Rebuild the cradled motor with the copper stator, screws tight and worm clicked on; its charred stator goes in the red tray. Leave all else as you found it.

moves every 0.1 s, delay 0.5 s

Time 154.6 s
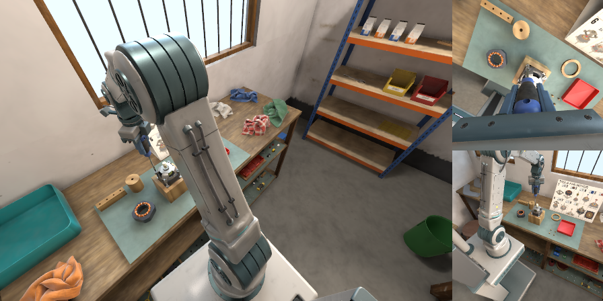C546 R428624375500600501484499599031e483529317

hold
R501503501500497499500
hold
R501503500500495499500
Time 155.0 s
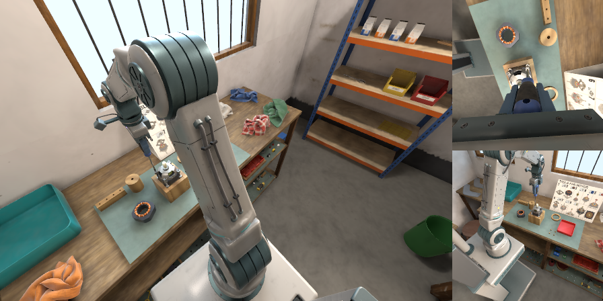C546 R428624375499600501423499564031e485529320

R501503500500477499500
R500503500500458500500
R500503500500449500500
R500503500500448499500
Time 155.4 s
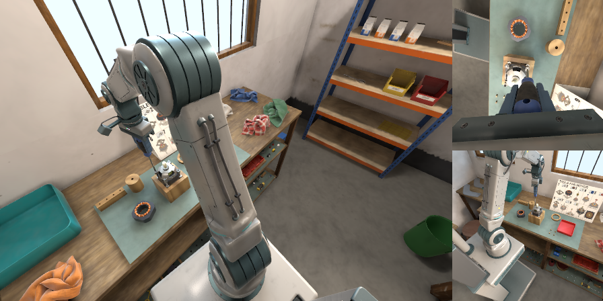C546 R428624375499600501412499548031e486529320

R500503501500448499500
R501503501500448500500
R501503501500447500500
R500503501500447500500e508502511
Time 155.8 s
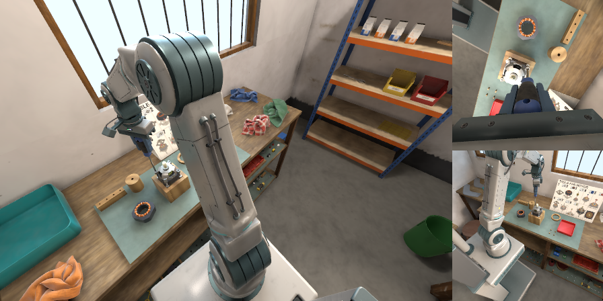C546 R428624375499600501400499509031e487529321

R500503501500448499500
R500503501500448500500
R500502501500448500500
R500502500500448500500
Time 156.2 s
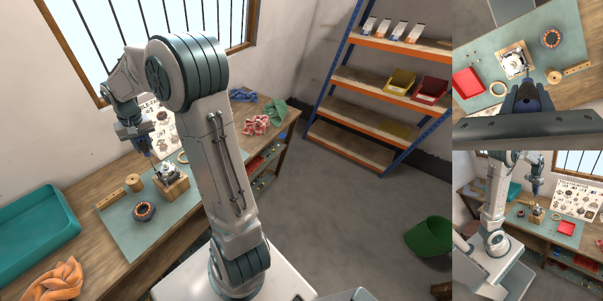C546 R428624375499600501423500436031e489529324

R500502501500448500500
R500502500500448501500
R500502500500448501500
R500502500500448500500e511506513
